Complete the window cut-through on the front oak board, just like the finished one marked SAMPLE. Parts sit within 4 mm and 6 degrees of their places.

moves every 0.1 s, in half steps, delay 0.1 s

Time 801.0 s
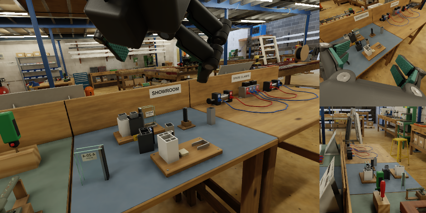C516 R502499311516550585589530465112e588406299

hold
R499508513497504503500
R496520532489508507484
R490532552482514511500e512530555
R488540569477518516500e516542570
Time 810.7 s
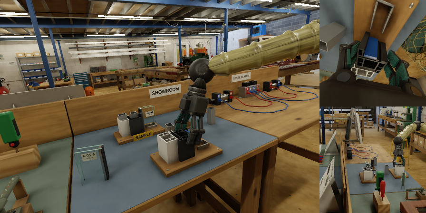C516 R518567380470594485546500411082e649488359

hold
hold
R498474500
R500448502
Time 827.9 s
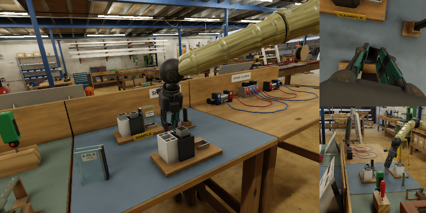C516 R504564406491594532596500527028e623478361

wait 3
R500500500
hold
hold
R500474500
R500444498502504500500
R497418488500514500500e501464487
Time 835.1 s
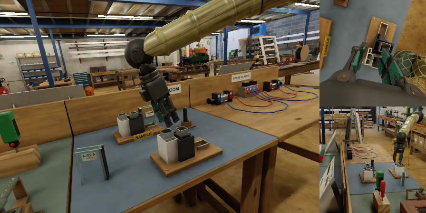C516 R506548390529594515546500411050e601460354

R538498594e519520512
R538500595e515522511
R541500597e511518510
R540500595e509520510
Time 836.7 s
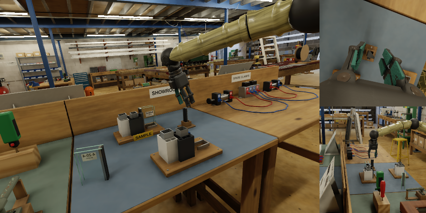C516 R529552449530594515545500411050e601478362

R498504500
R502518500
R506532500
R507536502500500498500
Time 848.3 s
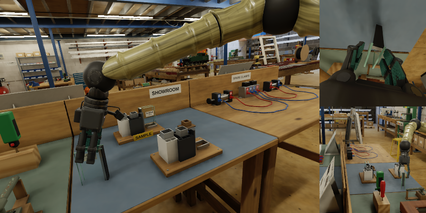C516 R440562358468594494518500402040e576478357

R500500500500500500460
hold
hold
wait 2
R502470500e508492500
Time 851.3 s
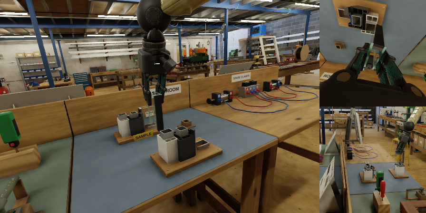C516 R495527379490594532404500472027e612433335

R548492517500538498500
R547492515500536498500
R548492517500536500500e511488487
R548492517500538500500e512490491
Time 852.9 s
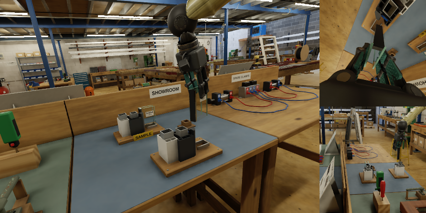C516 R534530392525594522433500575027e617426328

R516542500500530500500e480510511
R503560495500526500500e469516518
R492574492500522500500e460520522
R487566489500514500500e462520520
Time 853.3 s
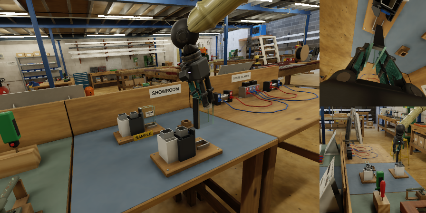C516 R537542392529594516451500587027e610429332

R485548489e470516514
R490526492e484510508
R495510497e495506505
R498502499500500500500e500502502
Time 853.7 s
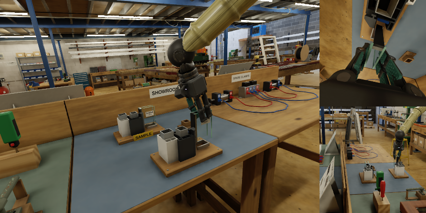C516 R534551390529594515455500589027e606431334

hold
hold
R500496498
hold
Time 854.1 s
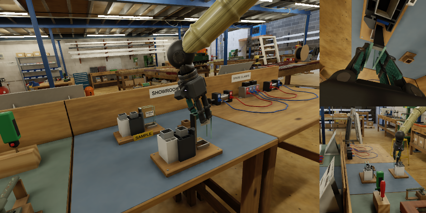C516 R534552390530594515455500589027e606431334

hold
R491500496
R482502492
R479502489
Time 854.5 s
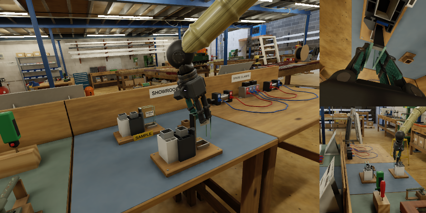C516 R532552390530594515455500589027e604431334

R481504490
R490504494
R498506499
R500510500
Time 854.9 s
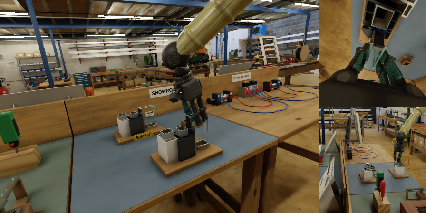C516 R530553388530594515455500589027e602431334

R500512498e500508508
R500514498
R500514500
R500512500
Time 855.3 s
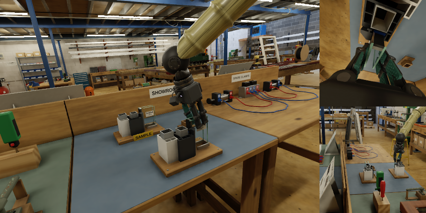C516 R530557388530594515455500589027e601433335

R500508498
hold
hold
hold
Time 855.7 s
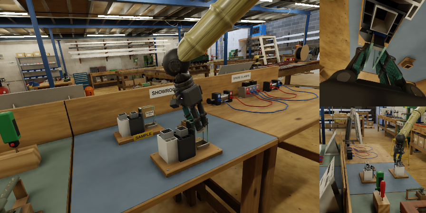C516 R530558388529594515455500589027e601433336

R500500500500500500512
hold
hold
hold
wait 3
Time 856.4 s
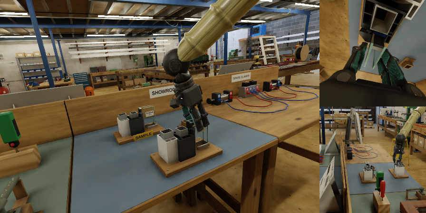C516 R530558388529594515455500589040e601433336

hold
R500480498
R500458498e514486488
R498440499e519482485
R500436498500500500540e520478481
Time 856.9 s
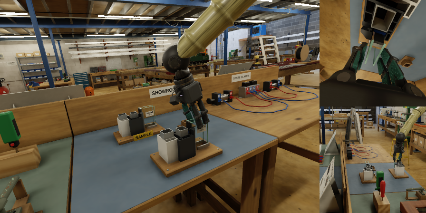C516 R530552388529594515455500589040e603431333

R506430490500500500540e526472473
R511424479500500500540e533466467
R519428462500500500540e538464464
R523442453500500498528e538466464
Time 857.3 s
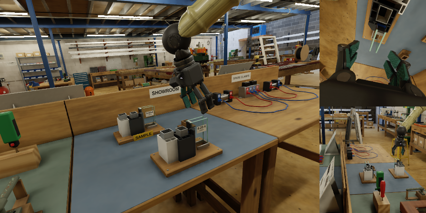C516 R532537385529594515455499589088e610424327

R519460460e531476469
R514474472
R506488484
R503496495
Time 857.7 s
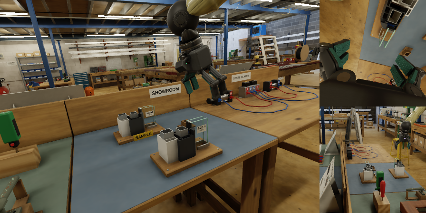C516 R536529377530594515454500589112e615420322

R500500500
hold
hold
hold
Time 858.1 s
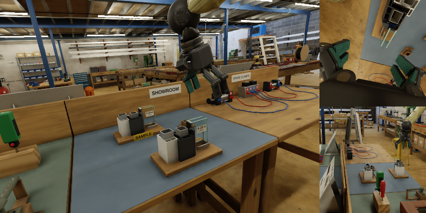C516 R536529377530594515455500589112e615420322

hold
hold
hold
hold
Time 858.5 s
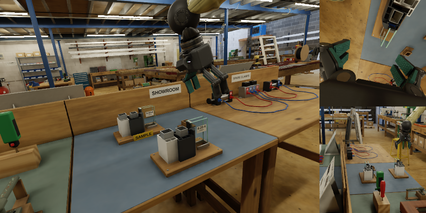C516 R536529377530594515455500589112e615420322

hold
hold
hold
hold
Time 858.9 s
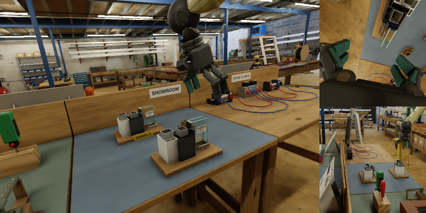C516 R536529377530594515455500589112e615420322

done
